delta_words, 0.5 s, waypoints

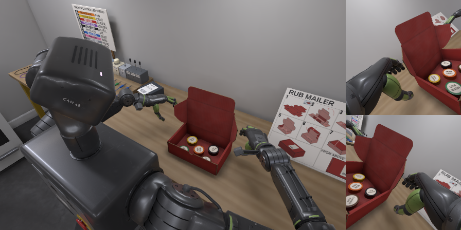R 251 653 588, -14 88 45, 14 -43 89, 67, tips 15 7 125, 21 90 125, 4 89 125, -13 89 122, -28 90 108. L -54 648 799, 47 88 -1, -79 42 -44, 69, tips 16 -5 124, 21 -89 125, 4 -90 125, -13 -89 122, -28 -91 109. Base. Camera 797, -4 64 77, 100 6 0

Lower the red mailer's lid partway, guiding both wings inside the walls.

R right 10 up 40 away 40 tipnear 7 ccw 16 tipleft 18 close 1t500498500i500498500m500500500r500500500l500500500 L right 30 up 40 away 20 tipnear 19 cw 15 close 1t500500500i500501500m500502500r500501500l500499500 B500500500
